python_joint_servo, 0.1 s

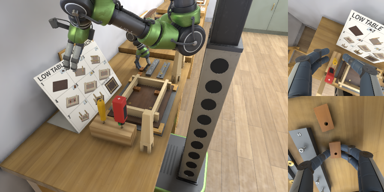R joints 13 -3 68 -6 -103 -9, 328 -290 779, 4 0 -100, 100 -7 4, 22, tips 0 -21 145, 12 18 146, -12 18 146. L joints 41 -19 139 47 -111 81, 351 332 1120, 34 13 -93, 31 -95 -2, 33, tips 0 26 145, 12 -25 146, -12 -25 146. Torso joints 816. Base. Camera -54 781 1413, 26 -75 -61, -94 -33 0
right.servo_j([0.234, -0.045, 1.189, -0.098, -1.789, -0.150])
right.gripper.move(0.022)
right.move_thumb(0.000, -0.021, 0.145)
right.move_index(0.012, 0.018, 0.146)
right.move_middle(-0.012, 0.018, 0.146)
left.servo_j([0.712, -0.336, 2.432, 0.819, -1.929, 1.408])
left.gripper.move(0.033)
left.move_thumb(0.000, 0.026, 0.145)
left.move_index(0.012, -0.025, 0.146)
left.move_middle(-0.012, -0.025, 0.146)
torso.move(0.816)
base.move(0.000, 0.000, 0.000)

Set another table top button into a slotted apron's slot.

right.servo_j([0.231, -0.047, 1.196, -0.097, -1.794, -0.148])
right.gripper.move(0.006)
right.move_thumb(0.000, -0.008, 0.140)
right.move_index(0.012, 0.009, 0.143)
right.move_middle(-0.012, 0.009, 0.143)
left.move_thumb(0.000, 0.025, 0.145)
left.move_index(0.012, -0.024, 0.146)
left.move_middle(-0.012, -0.024, 0.146)
